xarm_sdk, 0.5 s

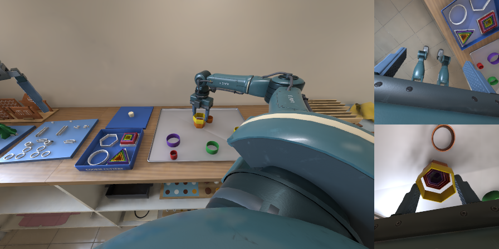R 427 -513 70, 0 0 -100, -99 -14 0, 65. L 512 57 323, 0 0 -100, 0 -100 0, 110. Base. Head -46 40. Camera 89 -61 482, 53 -55 -64, -72 -70 0
right.set_servo_cartesian([427.0, -512.7, 70.3, 179.9, 0.1, -82.0])
right.set_gripper_position(504)
left.set_servo_cartesian([511.6, 56.6, 323.4, 180.0, 0.0, 0.0])
left.set_gripper_position(850)
base.move(0.0, 0.0, 0.0)
head.move(-45.8, 40.1)

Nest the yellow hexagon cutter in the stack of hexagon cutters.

right.set_servo_cartesian([427.5, -514.0, 68.6, 180.0, -0.1, -82.0])
right.set_gripper_position(477)
left.set_servo_cartesian([511.4, 56.8, 322.7, 180.0, 0.0, 0.0])
base.move(0.1, 0.1, 0.0)
